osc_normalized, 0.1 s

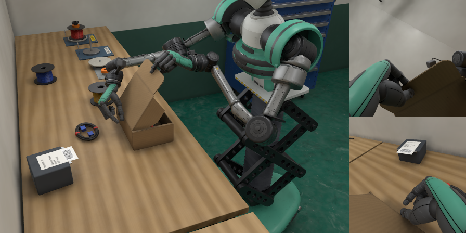R 645 11 77, -29 62 -73, 94 33 -10, 0, tips 14 35 125, 16 56 126, 6 43 74, -10 40 66, -21 39 59. L 498 8 243, 86 3 -50, -50 -3 -86, 0, tips 15 -41 124, 16 -53 125, 7 -44 71, -10 -40 62, -21 -39 56. Base. Camera 844 1129 768, -30 -80 -52, -93 36 0

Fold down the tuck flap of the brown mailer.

[0.000, 0.000, 0.000, 0.000, 0.000, 0.000, 1.00, 0.000, 0.000, 0.000, 0.000, 0.000, 0.000, 0.000, 0.000, 0.000, 0.000, 0.000, 0.000, 0.000, 0.000, 0.000, -0.022, 0.000, -0.042, 0.006, -0.122, -0.006, 1.00, 0.000, 0.000, 0.000, 0.000, 0.000, 0.000, 0.000, 0.000, -0.009, 0.001, 0.001, -0.011, 0.000, 0.000, 0.000, 0.000, 0.000, 0.000]
